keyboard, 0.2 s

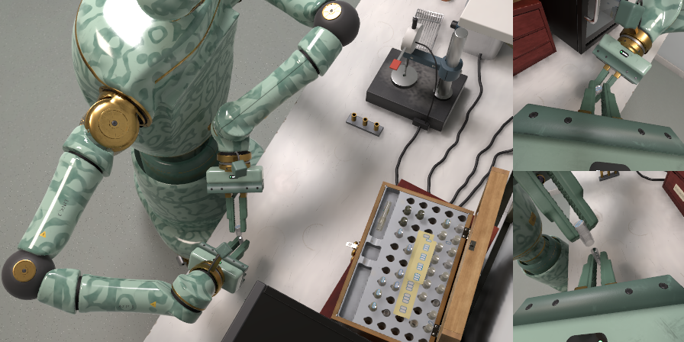R -156 1221 445, 41 58 71, 87 1 -50, 9. L -153 1152 461, -2 60 -80, -100 0 2, 11. Camera 1301, -9 89 45, 100 10 0

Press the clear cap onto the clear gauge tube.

R> x9 L> x11
